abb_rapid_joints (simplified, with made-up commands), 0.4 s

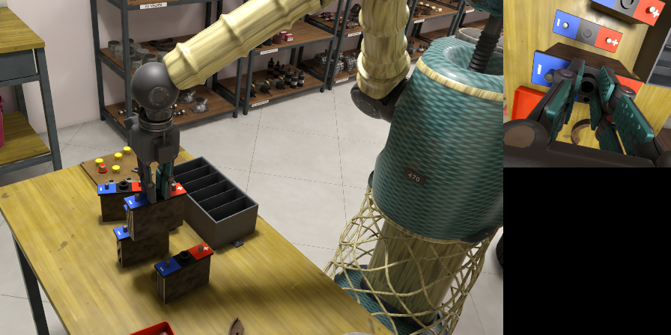R joints 145 -11 -21 95 25 -56 -104, 779 -310 226, 1 0 -100, -98 21 -1, 19. Torso joints 544. Base. Camera 1235 328 835, -63 -53 -57, -70 71 11
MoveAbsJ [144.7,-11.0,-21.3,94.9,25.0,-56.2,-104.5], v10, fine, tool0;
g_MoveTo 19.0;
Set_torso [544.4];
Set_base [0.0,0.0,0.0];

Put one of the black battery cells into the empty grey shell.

MoveAbsJ [154.6,-13.1,-19.1,110.0,25.0,-51.5,-109.0], v300, fine, tool0;
g_MoveTo 0.2;
Set_torso [545.2];
Set_base [0.1,0.0,0.0];
